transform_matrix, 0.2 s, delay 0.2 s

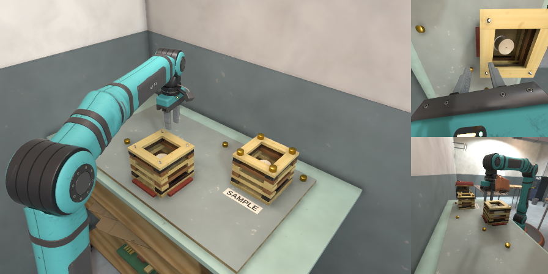R 622 324 193, 0 0 -100, -95 -32 0, 39. Base. Camera 43 -439 789, 58 59 -57, 73 -69 2
matrix: 0.317 -0.948 0.002 0.622 -0.948 -0.317 -0.002 0.324 0.002 -0.001 -1.000 0.193; gripper: 0.039
base: 0.000 0.000 0.000

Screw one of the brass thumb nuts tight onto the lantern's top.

matrix: 0.610 -0.792 -0.002 0.643 -0.792 -0.610 -0.004 0.383 0.002 0.004 -1.000 0.190
